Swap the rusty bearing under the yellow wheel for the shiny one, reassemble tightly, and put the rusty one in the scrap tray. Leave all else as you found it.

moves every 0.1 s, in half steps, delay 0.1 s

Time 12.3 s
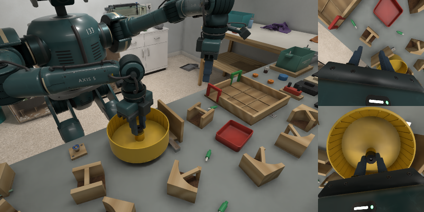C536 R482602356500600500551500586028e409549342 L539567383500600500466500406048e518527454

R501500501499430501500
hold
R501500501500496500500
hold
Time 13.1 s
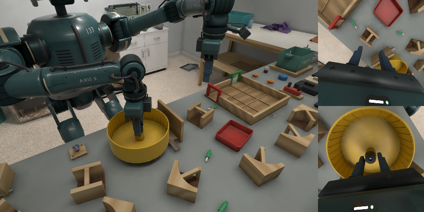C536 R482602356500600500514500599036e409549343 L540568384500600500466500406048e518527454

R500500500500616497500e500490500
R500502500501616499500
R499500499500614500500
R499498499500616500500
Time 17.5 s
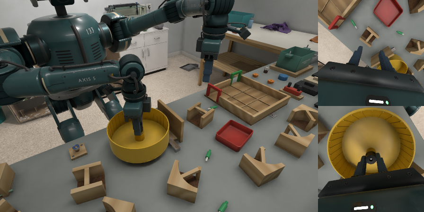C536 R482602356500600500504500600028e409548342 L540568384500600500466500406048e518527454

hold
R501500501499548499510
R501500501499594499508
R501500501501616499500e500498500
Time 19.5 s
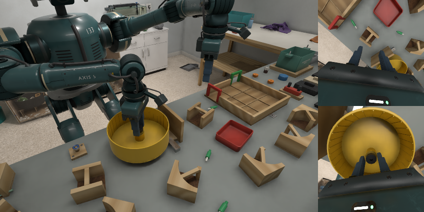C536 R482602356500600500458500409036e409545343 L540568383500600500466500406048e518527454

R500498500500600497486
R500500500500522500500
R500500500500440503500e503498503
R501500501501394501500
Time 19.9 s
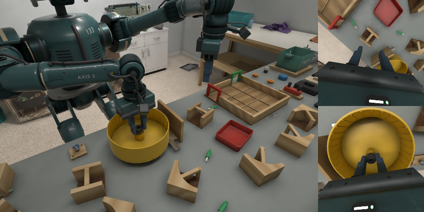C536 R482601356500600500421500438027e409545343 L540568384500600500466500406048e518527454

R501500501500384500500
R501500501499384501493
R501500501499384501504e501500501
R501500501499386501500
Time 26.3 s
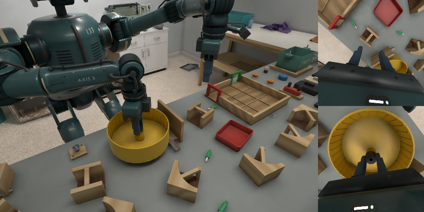C536 R482601356500600500503500600027e409549342 L539567384500600500466500406048e518527454

hold
hold
R500500500500500500500
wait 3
R501500501499548499510
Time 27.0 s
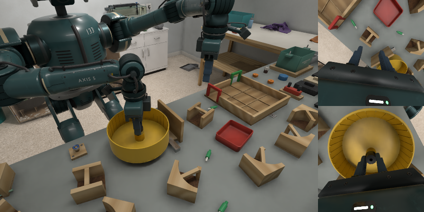C536 R482601356500600500501500600027e409549342 L540567384500600500466500406048e518527454

R503500503499594499509
R501500501500616500500e501498501
R500500500500616500500
R500500500499614499500
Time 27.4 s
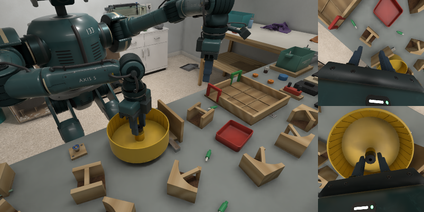C536 R482601356500600500560500580036e409549342 L540567383500600500466500406048e518527454

R500502500499616499500e501494501
R500500500501616499500
R500498500501616499500
R500500500500616500500e501498501
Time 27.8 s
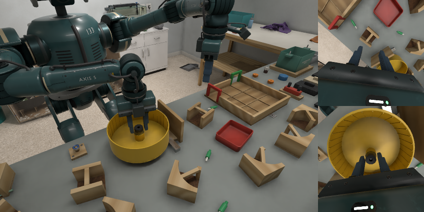C536 R482601356500600500600500509036e409548342 L540568384500600500466500406048e518527454

R500502500500616500500
R500500500499616499500e500496500
R500500500499614499500
R500500500501616499500e500494500
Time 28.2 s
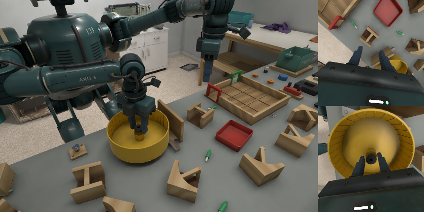C536 R482601356500600500580500440036e409548342 L540567384500600500466500406048e518527454

R500500500501614499500
R499498499500614500500
R500498500500614500500e501496501
R500500500500616497500
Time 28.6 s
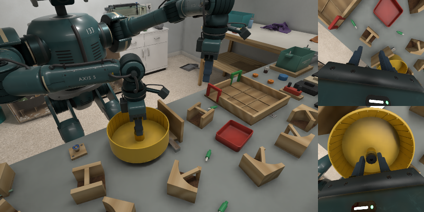C536 R482601356500600500509500400036e409547343 L540568384500600500466500406048e518527454

R500500500500616497500e500490500
R500502500500616500500
R500500500500616500500
R500500500501616499500
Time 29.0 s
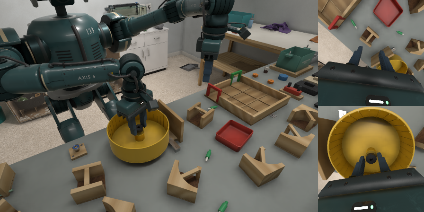C536 R482601356500600500432500427036e409546343 L540568384500600500466500406048e518527454

R500500500500600497486e500490500
R500500500500522500500
R500498500500438500500
R501500501500394500500
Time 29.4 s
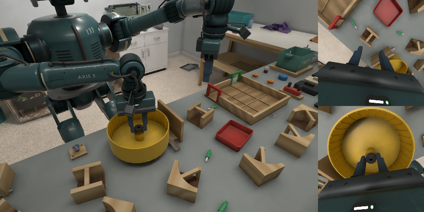C536 R482601356500600500403500476029e409545343 L539567383500600500466500406048e518527454

R501498501499384501500
R501498501500384503491e503498503
R501498501501382501500
R501498501500382500500
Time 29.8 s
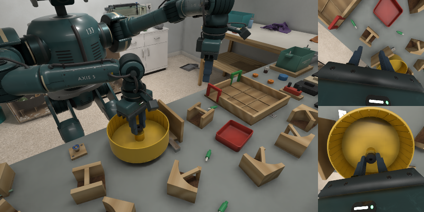C536 R482601356500600500449500414029e409546342 L539568383500600500466500406048e518527454

R501498501499384501500
R501498501499384501500e501500501
R503496503499384501500
R503496503500384500500
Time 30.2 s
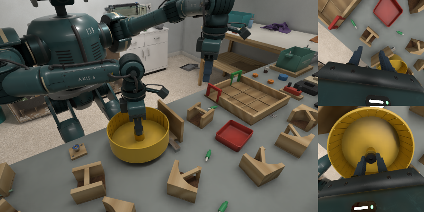C536 R482601356500600500530500405028e409547342 L540568383500600500466500406048e518527454

R503496503501386501500e501502501
R502496504501384501500
R502496504500382500500
R502496504500384500500e504498501
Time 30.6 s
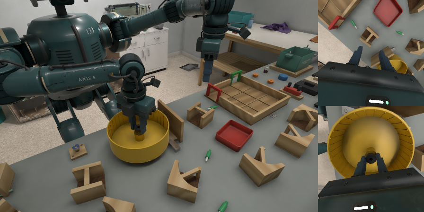C536 R482601356500600500595500468028e409549342 L540567383500600500466500406048e518527454

R502496504500384503500
R502496504499384501500
R502494504499382501500e501500501
R500494503500384503500
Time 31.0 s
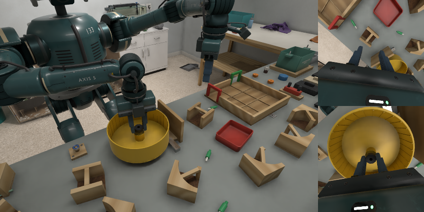C536 R482601356500600500587500550028e409549342 L540568383500600500466500406048e518527454

R500498503501392501500
R500500503501432501500
R500500503500474500500e501492501
hold
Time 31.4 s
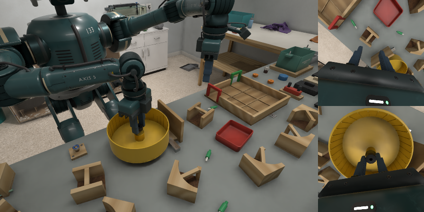C536 R482600356500600500542501591028e409548343 L540568383500600500466500406048e518527454

hold
R500486503
R497470500 L496500499
R481444493501512499500 L473508488500504500500
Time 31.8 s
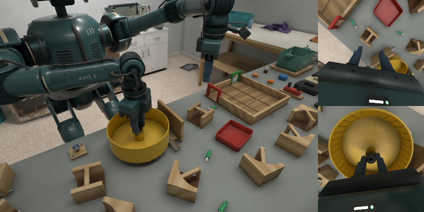C536 R482598356500600499542500591028e409547343 L540568383500600500466500406048e518527454

R461430480500524500500 L447516475500510500500
R432448464500530500500 L421522461500514500500
R408476455501530501500 L407526456500516500500
R398496448501530501500e401498456 L402528452500516500500
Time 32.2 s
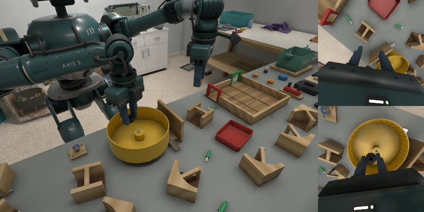C536 R472587351501600499556500583028e397543336 L527571378500600500459500409048e517528450

R397500446501532501500e397498463 L400528452500516500500
R397500449501532501500 L401528453500516500500
R397500449501530501500 L401528453500518500500
R395500448500530500500 L401528451499518501500e466502449
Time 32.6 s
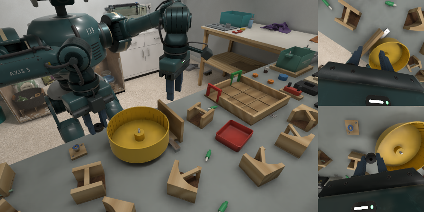C536 R453587341500600500571500570028e380543330 L509576369501600500450500414048e513528444

R397502446500530500500 L402530452499516501500
R398508448500530500500 L411542457500516500500
R405522452501530501500 L423558463500516500500
R431556465501530501500e431518509 L453566477500514500500
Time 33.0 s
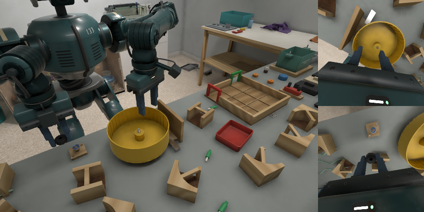C536 R428588329501600500586500550028e352547329 L486585358500600500438500421048e504532430

R461590480501530501500 L481560491500510500500
R486608492499530501500 L499538499499506501500
R497604497500528500500
R500584500500520500500
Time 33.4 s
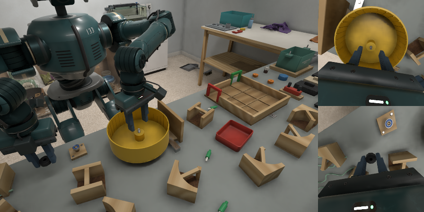C536 R421607325500600500595500530028e347554330 L482595356500600500433500426048e504536428

R500556500499512499500
R500526500499506499500
hold
R500502500 L500500500
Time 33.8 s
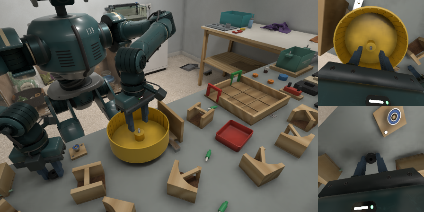C536 R420617325500600500598500522028e346556330 L482595356500600500433500426048e504536428

hold
R500502500500500500514 L500506500500500500497
L499528501
L497554503
L499562501
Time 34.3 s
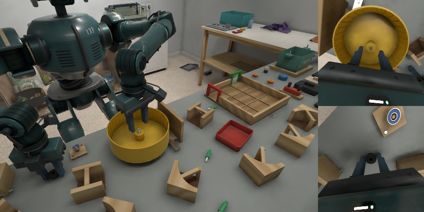C536 R420617325500600500598500522038e346557330 L482597356500600499433500426045e505537428

R500494500 L500554500
R500474500 L499530499
R500448500 L499510501500500500475
R501422499
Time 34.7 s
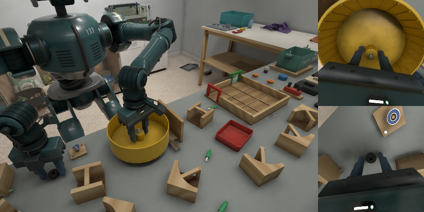C536 R420615325500600500598500522042e346556330 L482608356500600500433500426045e505542427

R500410500e506464500
R500418500e508464500
R500440500
R500468500
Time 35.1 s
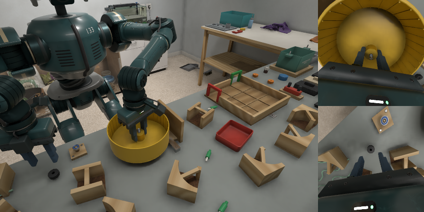C536 R420597325500600500598500522042e347549330 L482608356500600500433500426032e505542427

hold
hold
hold
L500480500
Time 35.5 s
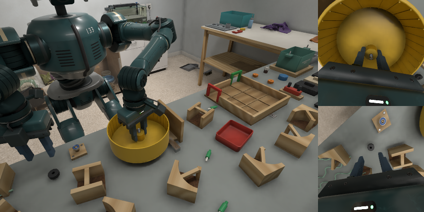C536 R420594325500600500598500522042e347548330 L482608356500600500433500426032e505542427

L501460499
L501446499
L500444500
L500442500
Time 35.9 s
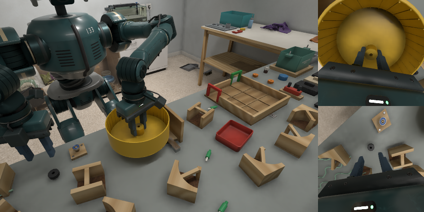C536 R420594325500600500598500522042e347548330 L482599356500600500433500425032e505538428

L500444500
L500444500
R504500504500500500492 L504444501
R526500513 L526442511
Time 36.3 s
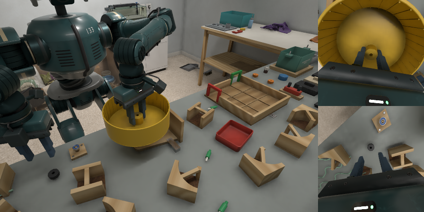C536 R421594325500600500598500522042e347548330 L482589356500600500433500426032e504534429

R552500527 L553446525
R576500539 L583466540e533482547
R593500547499500501500e595490493 L599486547
R599500549e600488498 L606498551
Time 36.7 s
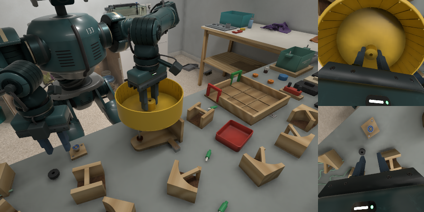C536 R433594331500600500598500522034e356548328 L495580362500600500433500426032e508529435

R599498549e599488506 L606500551
R596500550 L605500549
R599500549 L605500549
R601500551 L606500551
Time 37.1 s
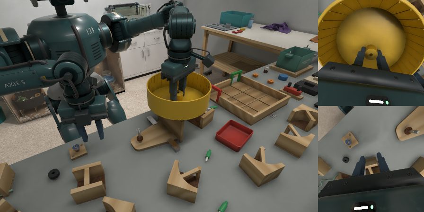C536 R456594343499600500598501522034e384546331 L520580374500600499433499426032e517531449

R599500549 L603500548
R598500551e599492544 L588498541
R593504547e588496547 L565498531
R569520535e563504538 L536498517501500499500
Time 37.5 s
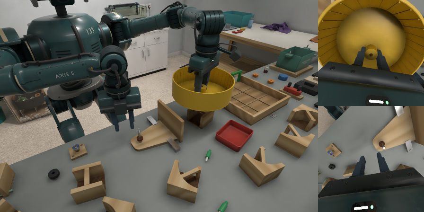C536 R475594352499600500598501522034e400545337 L537580382500600499433499426032e520533455

R537536519499500499500
R514528505
hold
R500502500
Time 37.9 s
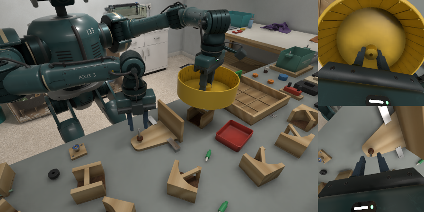C536 R482599356500600500598500522034e409547343 L540580383500600500433500426032e521533456

hold
R499504499500500500497
R499526499
R499548499
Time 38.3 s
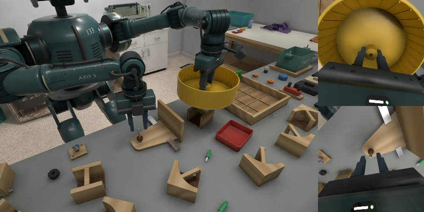C536 R482601356500600500598500522031e409548343 L540580383500600500433500426032e521533456

R499558499
R499550499
R500530500
hold
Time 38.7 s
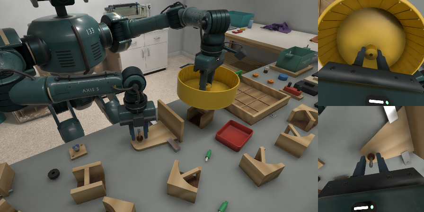C536 R482611356499600500598501522031e409553342 L540580383500600500433500426032e521533456

hold
R500500500500500500480
hold
hold
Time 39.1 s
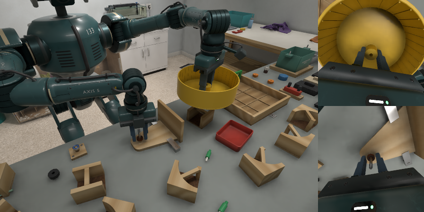C536 R482612356500600500598500522021e409554342 L540580383500600500433500426032e521533456

hold
hold
hold
R500474500
R500450500
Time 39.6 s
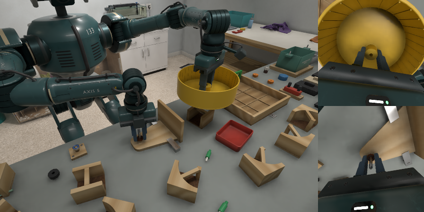C536 R482610356499600500598501522021e409553342 L540580383500600500433500426032e521533456

R500434500
R494436500e493464499
R467446494e471466484
R434458485
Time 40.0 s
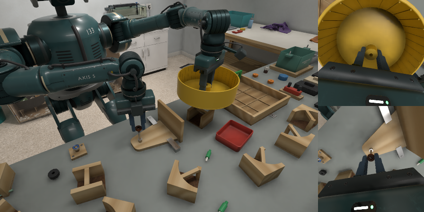C536 R481598356500600500598500522021e409548342 L540580383500600500433500426032e521533456

R410478479 L500498500
R399492476
R392500475501500501500
R392500475e393502468
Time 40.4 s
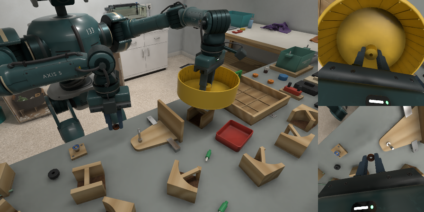C536 R459594350500600499598500522021e388546332 L540580383500600500433500426032e521533456

R392500475e393500476
R392500475501500501500e389506483
R392502475e389508492
R393502476e390508500
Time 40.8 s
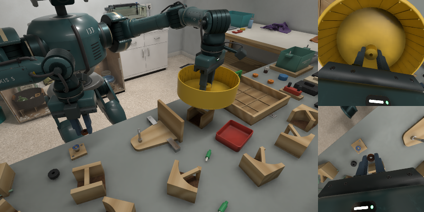C536 R437594345501600500598499522021e365547328 L540580383500600500433500426032e521533456

R393502476e387508509
R396508476e390510517
R412534480
R433564484
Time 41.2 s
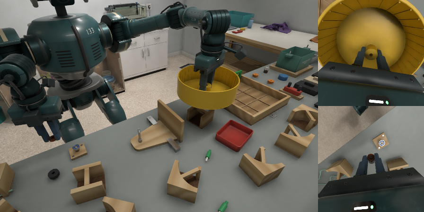C536 R416597340500600499598500522021e342549331 L540580383500600500433500426032e521533456

R463588490
R487594496
R500576500
R501550501501500499512
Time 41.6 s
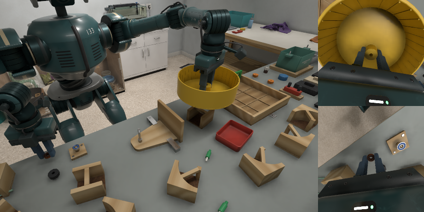C536 R411613339499600500598501522021e337555333 L540580383500600500433500426032e521533456

R500524500
hold
hold
hold
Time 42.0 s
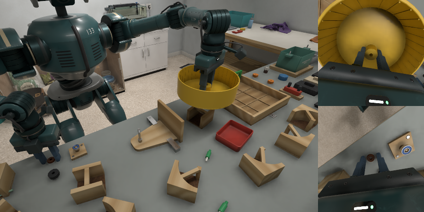C536 R411617339500600500598500522032e337557333 L540580384500600500433500426032e521533456

hold
R497472500
R501440501
R520418508e520468494
R540420516
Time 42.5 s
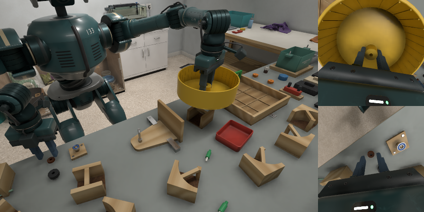C536 R412607340500600500598500522033e338553332 L540579383500600500433500426032e521533456

R569448529
R586486537499500501500
R574516532
R547532520
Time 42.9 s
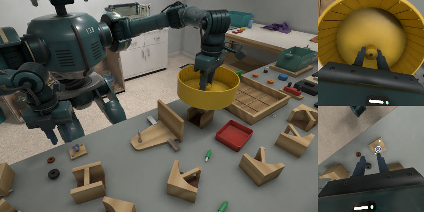C536 R428602346499600500597501522033e356551328 L540580383500600500433500426032e521533456

R520526508
hold
hold
R499500501
R500504500
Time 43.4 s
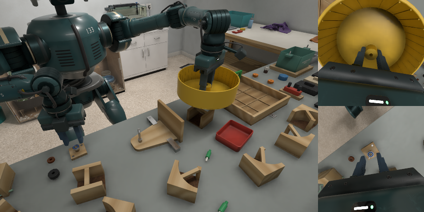C536 R430605347500600500598500522033e359553328 L540580383500600500433500426032e521533456

R499516499
R497528497e496506499
R496534499e497508500
R499530499e497508500
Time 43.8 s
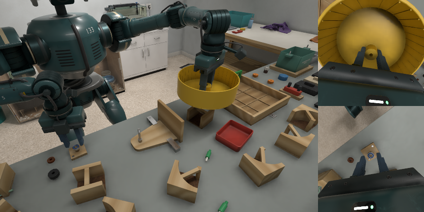C536 R430609347500600500598500522033e358554328 L540580383500600500433500426032e521533456

R500518500
hold
hold
R500500500500500500478
